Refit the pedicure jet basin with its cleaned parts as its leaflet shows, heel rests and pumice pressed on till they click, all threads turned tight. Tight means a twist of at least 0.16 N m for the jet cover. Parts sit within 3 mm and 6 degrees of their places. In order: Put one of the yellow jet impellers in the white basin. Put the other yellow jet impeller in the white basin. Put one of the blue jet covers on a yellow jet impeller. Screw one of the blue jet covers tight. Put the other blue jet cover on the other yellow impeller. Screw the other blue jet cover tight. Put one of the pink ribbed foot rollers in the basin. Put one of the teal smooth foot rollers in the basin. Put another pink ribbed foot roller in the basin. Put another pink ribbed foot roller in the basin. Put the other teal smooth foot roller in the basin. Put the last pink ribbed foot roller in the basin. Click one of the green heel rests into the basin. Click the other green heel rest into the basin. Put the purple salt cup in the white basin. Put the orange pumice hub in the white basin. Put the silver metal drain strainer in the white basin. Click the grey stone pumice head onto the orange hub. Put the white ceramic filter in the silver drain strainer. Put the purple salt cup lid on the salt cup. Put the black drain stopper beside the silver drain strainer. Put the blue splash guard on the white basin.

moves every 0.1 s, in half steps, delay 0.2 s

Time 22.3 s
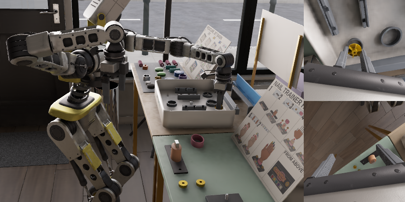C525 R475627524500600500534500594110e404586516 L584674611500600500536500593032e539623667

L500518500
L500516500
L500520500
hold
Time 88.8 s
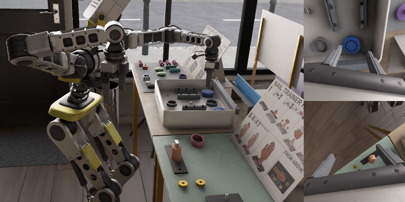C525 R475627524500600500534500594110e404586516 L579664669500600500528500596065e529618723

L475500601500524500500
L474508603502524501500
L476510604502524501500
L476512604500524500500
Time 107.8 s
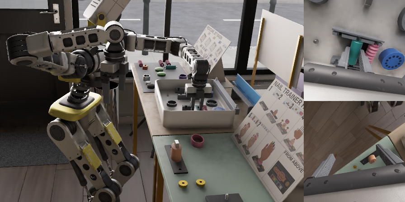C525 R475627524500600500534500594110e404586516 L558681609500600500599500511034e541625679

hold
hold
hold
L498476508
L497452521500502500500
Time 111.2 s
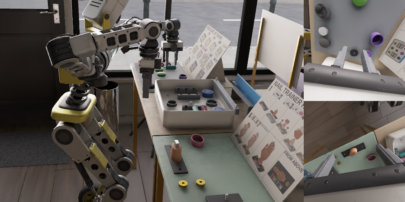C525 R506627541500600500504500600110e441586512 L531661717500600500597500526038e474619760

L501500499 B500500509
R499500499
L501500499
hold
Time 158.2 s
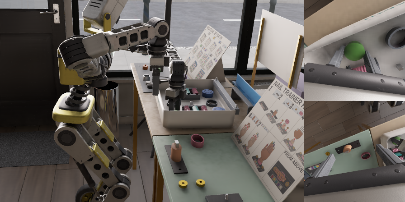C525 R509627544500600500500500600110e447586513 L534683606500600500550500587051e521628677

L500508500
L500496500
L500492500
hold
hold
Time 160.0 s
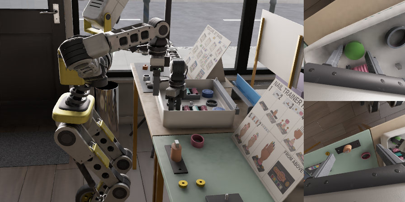C525 R510627544500600500500500600110e446586513 L534682606500600500550500587060e521628677

L500476503
L499452510
L497434528
L496428550e507460547
L495438574
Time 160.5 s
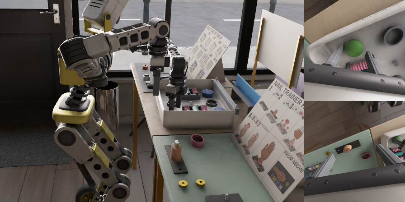C525 R510627544500600500500500600110e446586513 L533675608500600500550500587060e522624680

L493456589
L493474598
L492486602
L492498605
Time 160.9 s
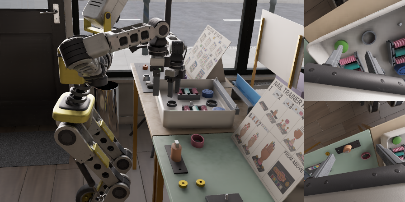C525 R510627544500600500500500600110e447586512 L532663625500600499550500587060e522619698

L490504606e473506600
L490506606e463502599
L492508605
L492508605
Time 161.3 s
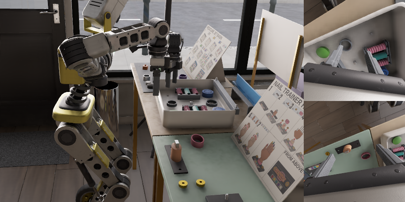C525 R510627544500600500500500600110e447586512 L530662648500600499550500587060e516620721

L492508605501500501506
L492506605
L492506605
L493508603
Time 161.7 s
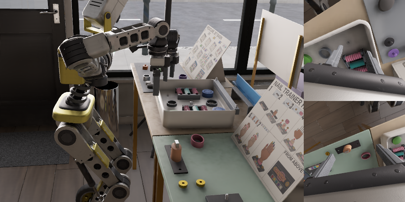C525 R510627544500600500500500600110e447586512 L528664671500600500550500587066e503622740

L493508603
L492506605
L492506605
L492506605
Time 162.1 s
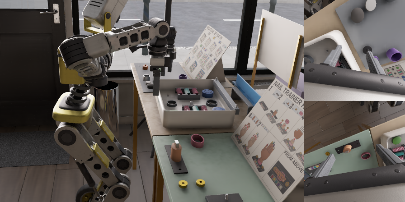C525 R510627544500600500500500600110e447586512 L526665694500600499550501587066e484623755

L493506603
L493506603
L490506603
L492506605
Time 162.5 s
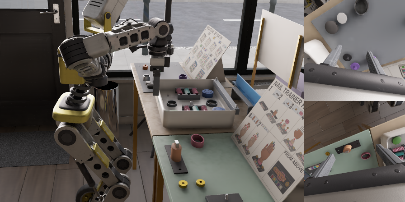C525 R510627544500600500500500600110e447586512 L524666717500600499550501587066e466622762

L493508603
L493510603
L492512602
L492516599
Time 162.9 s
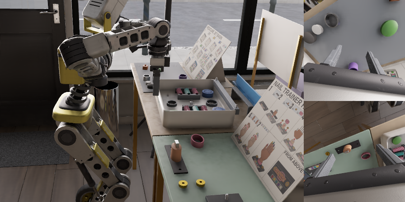C525 R510627544500600500500500600110e447586512 L522668740500600500550501587066e453620764

L492520593
L493528572
L496530547
L500520523
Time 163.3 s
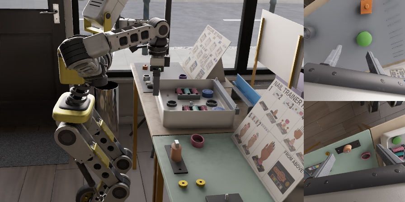C525 R510627544500600500500500600110e447586512 L520672761500600499550501587066e448619764

hold
L500500500
hold
hold
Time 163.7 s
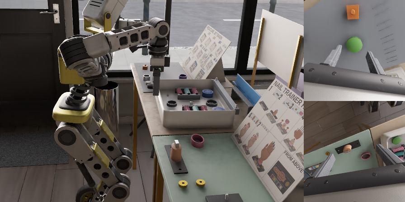C525 R510627544500600500500500600110e447586512 L520675766500600500550500587066e448619764

L500500500
hold
hold
L501500499
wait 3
L500534500
L499566501
L499560501
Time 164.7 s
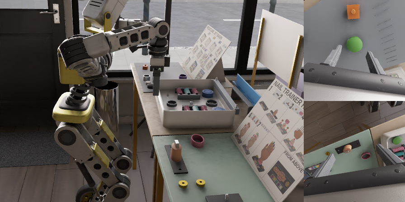C525 R510627544500600500500500600110e447586512 L520678765500600500550500587066e448619764

L500534500
L500514500
L500504500
hold
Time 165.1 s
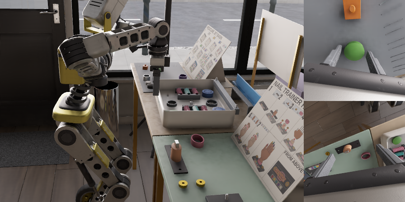C525 R510627544500600500500500600110e447586512 L520687766500600500550500587066e449620764

L500500500500500500477
hold
hold
hold
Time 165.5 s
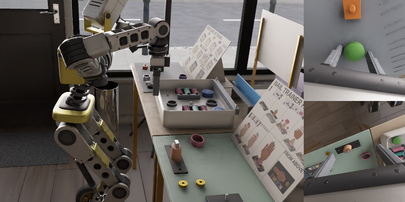C525 R510627544500600500500500600110e447586512 L520687766500600500550500587051e449620764

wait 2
L501482482500500500490
L503464460
L506458435
L507460414
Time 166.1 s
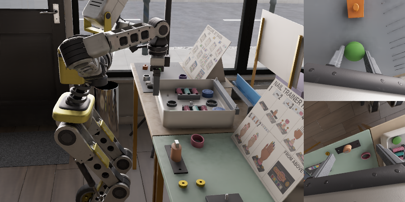C525 R510627544500600500500500600110e447586512 L520684762500600500550500587051e449619764

L507464400
L507468397
L508474395
L508476393
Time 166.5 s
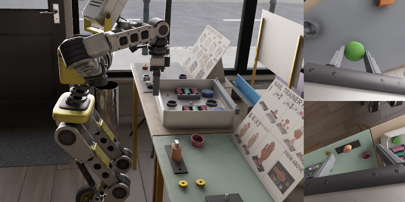C525 R510627544500600500500500600110e447586512 L522675741500600501550500587051e454621764

L508476393
L507474394
L507476394e581508476
L508476393
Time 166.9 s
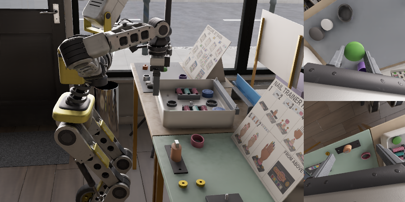C525 R510627544500600500500500600110e447586512 L524670717500600500550500587051e468624761

L510476394
L507476394
L508480393
L508484393
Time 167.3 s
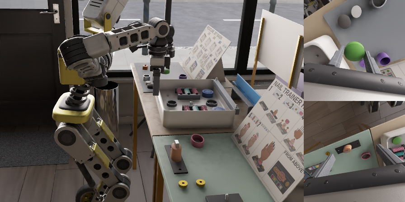C525 R510627544500600500500500600110e446586513 L526665693500600500550500587051e488625753

L508498393e576482432
L508512395e566482431
L507538408e554508432
L505562426e538526445
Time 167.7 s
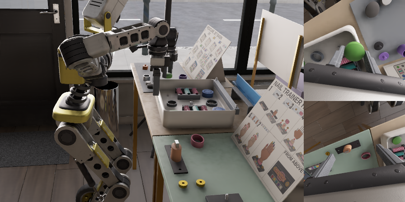C525 R510627544500600500500500600110e447586512 L528664670500600501550500587051e506623737

L504566456e518532467
L501558482
L500534494
L500512500
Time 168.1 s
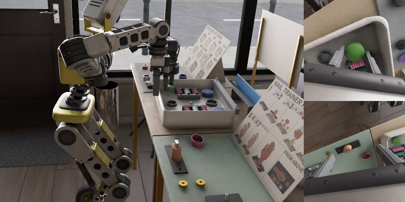C525 R510627544500600500500500600110e447586512 L529677659500600500550500587051e511629728

hold
hold
L500504500
L500510500
L500518500
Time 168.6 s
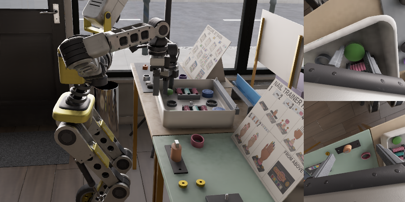C525 R510627544500600500500500600110e447586512 L529679659500600500550500587051e511630728

L500520500
L500514500
hold
hold
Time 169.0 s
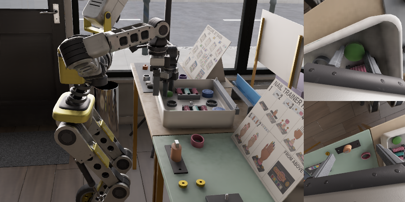C525 R510627544500600500500500600110e447586512 L529682659500600500550500587051e511632728

L500508500
L500516500
L500522500
L500526500
L500526500
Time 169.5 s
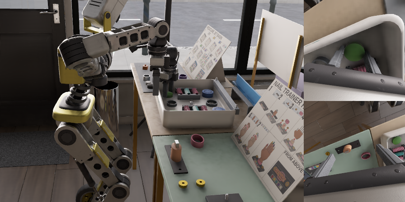C525 R509627544500600500500500600110e447586512 L529683659500600500550500587051e511632728

L500524500
L500510500
L500496500
L500494500
hold
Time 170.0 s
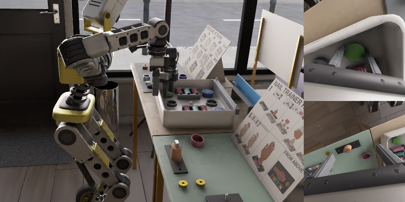C525 R509627544500600500500500600110e447586512 L529683659500600500550500587051e511633728

hold
hold
L500494500500500500510
L500494500500500500509
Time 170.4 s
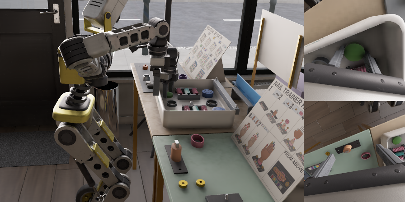C525 R510627544500600500500500600110e447586512 L529683659500600500550500587051e511633728

hold
hold
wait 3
L500474503
L503446508
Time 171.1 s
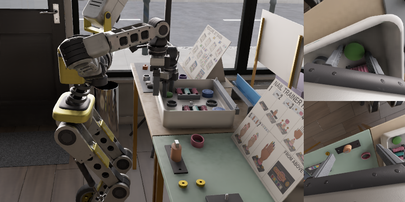C525 R510627544500600500500500600110e447586512 L529682659500600500550500587060e511632728

L509426520
L516418538
L524430564
L531452585
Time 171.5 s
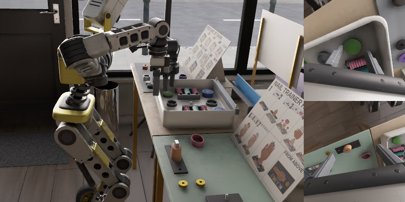C525 R510627544500600500500500600110e447586512 L530669662500600500550500587060e510625731

L536480595500500500500e453486558
L538500597e449492557
L538514600
L538524600
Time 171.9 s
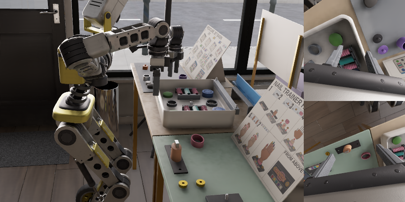C525 R510627544500600500500500600110e447586512 L537661681500600500550500587060e500622743

L537528599
L538528597
L537528596
L536526592
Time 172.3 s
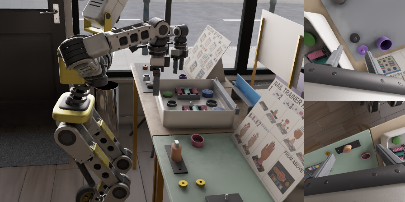C525 R510627544500600500500500600110e447586512 L545666703500600500550501587060e491624751

L528522576
L521516558
L513508530
L506502508
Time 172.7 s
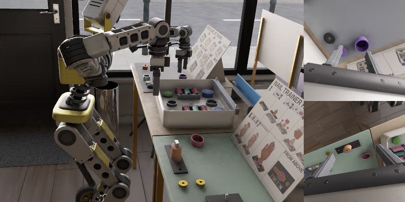C525 R510627544500600500500500600110e447586512 L552671721500600500550501587060e487625753

hold
hold
L500536500
L500568500
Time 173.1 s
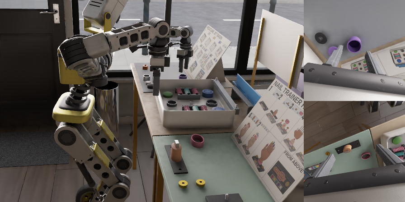C525 R510627544500600500500500600110e447586512 L553672724500600500550500587060e487625753

L500560500e497514500
L500534500e500502500
L500514500
hold
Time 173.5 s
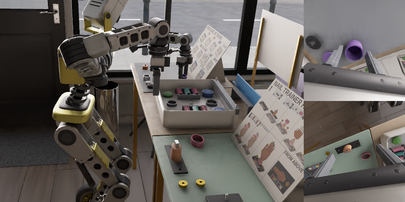C525 R510627544500600500500500600110e447586512 L553683724500600500550500587060e487628753

hold
L500500500500500500477
hold
hold
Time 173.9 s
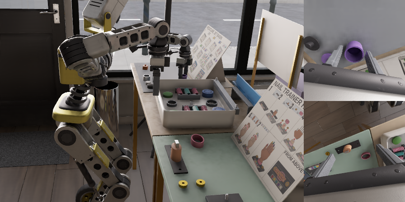C525 R510627544500600500500500600110e447586512 L553684724500600500550500587051e487628753

hold
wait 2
L501474496500500500490
L503446489
L508428469
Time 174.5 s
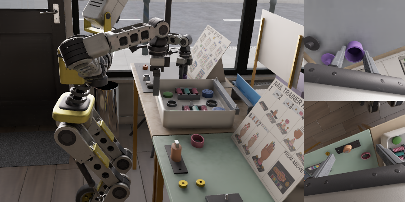C525 R510627544500600500500500600110e447586512 L553682724500600500550500587045e487628753

L515424448
L524432428
L529448411
L531466401
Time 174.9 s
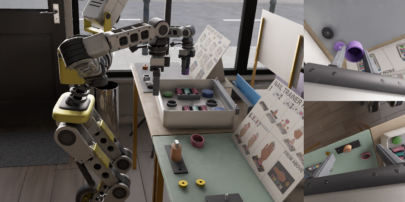C525 R510627544500600500500500600110e447586512 L557666713500600500550500587045e495624748

L531478398e559488438
L532486397e556486432
L534492395e555490425
L534496395e549494419
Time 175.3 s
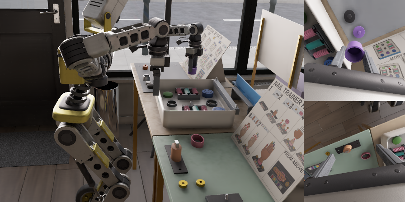C525 R510627544500600500500500600110e447586512 L564660691500600500550500587045e508621734

L534496395e544494414
L534496395e538490408
Re499498499 L534500395e532488402
L532508397
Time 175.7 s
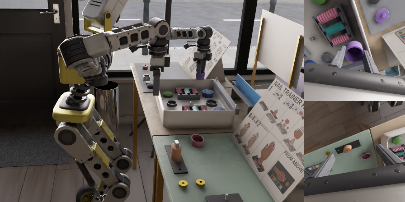C525 R510627544500600500500500600110e447586512 L571659667499600500550500587045e519619714

L531516398
L529532405
L527548417
L518556445
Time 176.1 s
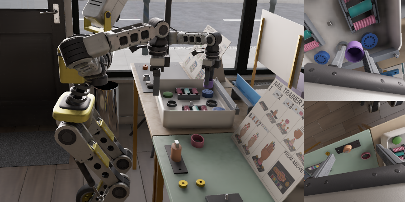C525 R510627544500600500500500600110e446585512 L578663645499600500549500587045e523618690

L510554473
L506534494
hold
L500500500
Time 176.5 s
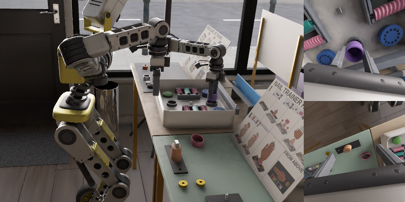C525 R510627544500600500500500600110e446585512 L581674637500600500549500587045e522622679

hold
L500502500
L500506500
L500512500
L500522500
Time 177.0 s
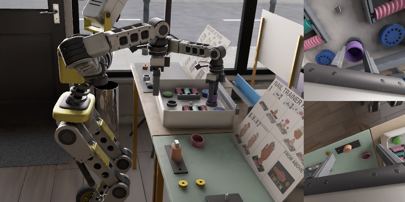C525 R510627544500600500500500600110e446585512 L581674637500600500550500587045e522623679

L500530500
L500522500
hold
hold
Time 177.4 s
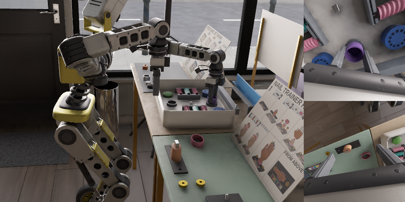C525 R510627544500600500500500600110e446586512 L581679637500600500550500587045e522625678

L500500500500500500510
hold
hold
hold
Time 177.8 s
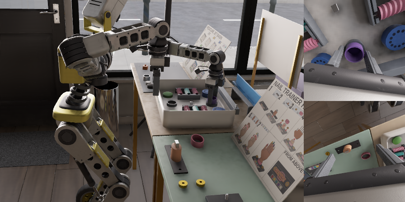C525 R510627544500600500500500600110e446586512 L581679637500600500550500587055e522625679

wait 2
L497474503
L494448508
L485430527500496500500
Re499500501 L473426547e506468579
L459440569500494500500e502474603
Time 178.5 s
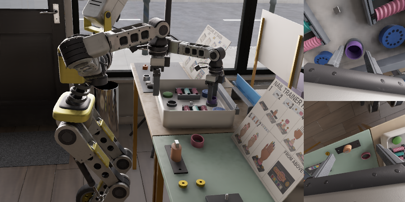C525 R510627544500600500500500600110e446586512 L580672638500600500549500587055e522622684

L449460585
L445482592500496503500
L444496593500494503500
L442506595500494503500
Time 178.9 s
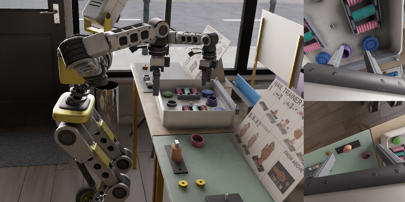C525 R510627544500600500500500600110e446586513 L570660654501600500546499589055e520619709

L442512595500494503500
L442516592499494501500
L444514593e438506593
L442514595501496501500
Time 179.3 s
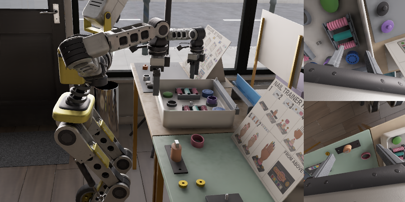C525 R510627544500600500500500600110e446586513 L558661675501600500542500591055e510623731

L442514595501494501488
L444514593500494503500
L444516593500494503500
L445514592
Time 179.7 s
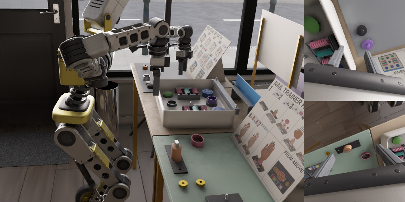C525 R510627544500600500500500600110e446586513 L545664695501600500539500592043e494624749

L444512593501496501500e407488551
L444512593501494501500
L444514591500494500500
L442514592499494501500
